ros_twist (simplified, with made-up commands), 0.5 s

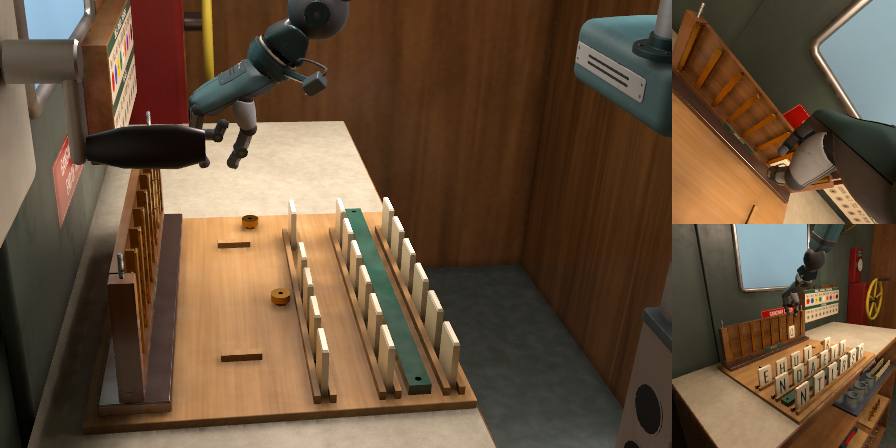R 160 659 200, 15 7 -99, -2 100 7, 11, tips 15 29 124, 15 65 126, 7 44 72. Base. Camera -867 662 597, 89 -14 -43, -14 -99 3

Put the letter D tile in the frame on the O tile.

twist: {linear: {x: -0.158, y: -0.159, z: -0.071}, angular: {x: -0.07, y: 0.20, z: -0.01}}
gripper: {position: 0.011}
thumb: {thumb_x: 0.000, thumb_y: 0.000, thumb_z: 0.000}
index: {index_x: 0.000, index_y: 0.000, index_z: 0.000}
middle: {middle_x: 0.000, middle_y: -0.001, middle_z: 0.002}
cmd_vel: {linear: {x: 0.000, y: 0.000}, angular: {z: 0.000}}
